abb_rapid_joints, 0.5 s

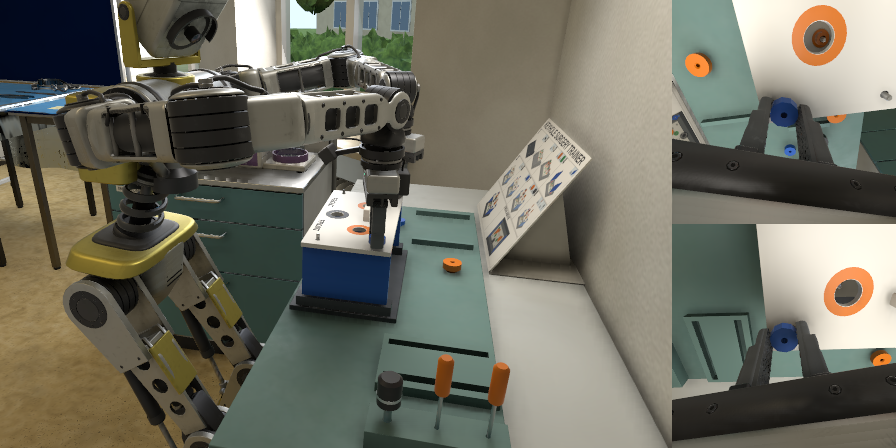R joints 102 30 -98 93 -79 88 48, 464 -111 165, 0 0 -100, -24 97 0, 26. L joints 103 35 -99 97 100 -88 -48, 455 132 165, 0 0 -100, -94 33 0, 26. Torso joints 373. Base. Camera 567 -849 496, -21 90 -39, 97 24 2
T_ROB_R: MoveAbsJ [102.1,30.4,-97.7,92.9,-79.4,88.0,47.9], vmax, fine, tool0;
T_ROB_R: g_MoveTo 25.8;
T_ROB_L: MoveAbsJ [103.0,34.6,-98.6,97.0,100.3,-87.7,-48.0], vmax, fine, tool0;
T_ROB_L: g_MoveTo 26.5;
Set_torso [373.3];
Set_base [0.0,0.0,0.0];

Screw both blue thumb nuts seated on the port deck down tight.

T_ROB_R: MoveAbsJ [104.8,29.8,-101.8,92.5,-77.0,85.1,111.2], vmax, fine, tool0;
T_ROB_R: g_MoveTo 15.5;
T_ROB_L: MoveAbsJ [100.1,35.0,-95.1,97.1,98.3,-89.7,-111.8], vmax, fine, tool0;
T_ROB_L: g_MoveTo 16.4;
